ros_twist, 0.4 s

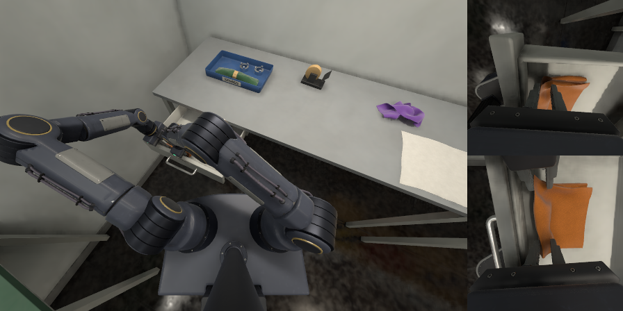R 424 249 776, 21 9 -97, 89 -42 16, 20. L 474 353 777, 7 -22 -97, 89 -42 16, 22. Base. Head 0 63. Camera 36 3 1488, 45 0 -89, 0 -100 0

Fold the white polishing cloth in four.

right_twist: {linear: {x: -0.001, y: -0.001, z: 0.016}, angular: {x: 0.00, y: 0.00, z: 0.00}}
right_gripper: {position: 0.024}
left_twist: {linear: {x: -0.001, y: -0.001, z: 0.013}, angular: {x: 0.00, y: 0.00, z: 0.00}}
left_gripper: {position: 0.024}
cmd_vel: {linear: {x: 0.000, y: 0.000}, angular: {z: 0.000}}
head: {pan: 0.00, tilt: 0.00}
